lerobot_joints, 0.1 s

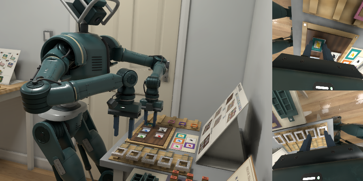R joints 44 68 -45 126 -103 101 -40, 354 -296 910, 0 -1 -100, -100 -1 0, 43. L joints 79 31 -100 114 -106 79 -5, 365 78 830, 0 0 -100, 100 -1 0, 33. Torso joints 381. Base. Camera 648 -1158 1282, -28 93 -22, 95 30 6
{"right_j1.pos": 43.6, "right_j2.pos": 67.6, "right_j3.pos": -44.9, "right_j4.pos": 125.7, "right_j5.pos": -102.8, "right_j6.pos": 100.5, "right_j7.pos": -40.3, "right_grip.pos": 39, "left_j1.pos": 78.5, "left_j2.pos": 30.5, "left_j3.pos": -100.2, "left_j4.pos": 113.5, "left_j5.pos": -105.9, "left_j6.pos": 79.5, "left_j7.pos": -5.0, "left_grip.pos": 30, "t1.pos": 381.0, "forward.pos": 0.0, "left.pos": 0.0, "turn_left.pos": 0.0}

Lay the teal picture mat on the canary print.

{"right_j1.pos": 43.6, "right_j2.pos": 67.5, "right_j3.pos": -44.9, "right_j4.pos": 125.7, "right_j5.pos": -102.8, "right_j6.pos": 100.6, "right_j7.pos": -40.3, "right_grip.pos": 39, "left_j1.pos": 78.4, "left_j2.pos": 30.5, "left_j3.pos": -100.2, "left_j4.pos": 113.5, "left_j5.pos": -106.0, "left_j6.pos": 79.4, "left_j7.pos": -4.5, "left_grip.pos": 44, "t1.pos": 380.8, "forward.pos": 0.0, "left.pos": 0.0, "turn_left.pos": 0.0}
